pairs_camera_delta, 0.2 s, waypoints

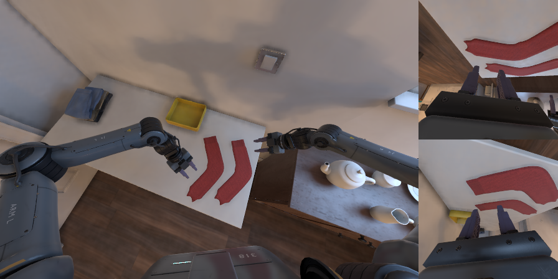R 249 33 721, -60 17 78, 1 98 -20, 40. L -90 151 660, 37 65 66, 71 -65 25, 41. Base. Head -5 69. Camera 826, 0 -36 -93

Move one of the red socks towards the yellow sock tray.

R: position x=-8 y=-5 z=+13 rotation rx=-1.5 ry=+1.8 rz=-2.3 | L: position x=+22 y=+20 z=+5 rotation rx=+0.5 ry=-0.5 rz=+0.3 | base forward=+0 left=+0 turn_left=+0.0
